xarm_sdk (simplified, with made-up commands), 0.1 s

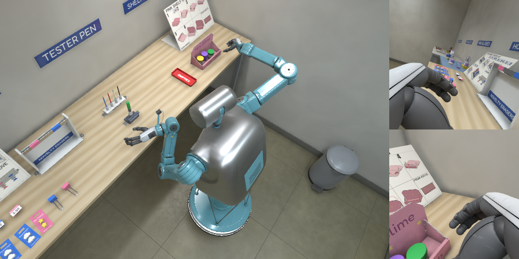R 485 -619 974, 72 17 -67, 23 -97 0, 57, tips 15 11 125, 21 82 126, 4 83 126. L 521 239 941, 86 34 -37, 27 -94 -21, 70, tips 15 -5 124, 21 -89 126, 4 -89 125. Base. Camera -124 655 2143, 28 -46 -84, -80 -60 5
right.set_servo_cartesian([484.5, -619.1, 974.2, 179.9, -48.0, 13.5])
right.set_gripper_position(501)
right.move_thumb(14.9, 11.0, 124.6)
right.move_index(20.9, 82.3, 125.5)
right.move_middle(3.6, 82.8, 125.7)
left.set_servo_cartesian([520.6, 239.2, 941.5, -150.4, -64.5, -10.8])
left.set_gripper_position(616)
left.move_thumb(15.0, -4.8, 124.5)
left.move_index(21.1, -89.4, 125.6)
left.move_middle(4.4, -89.3, 125.1)
base.move(0.0, 0.0, 0.0)

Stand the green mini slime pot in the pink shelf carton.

finish()
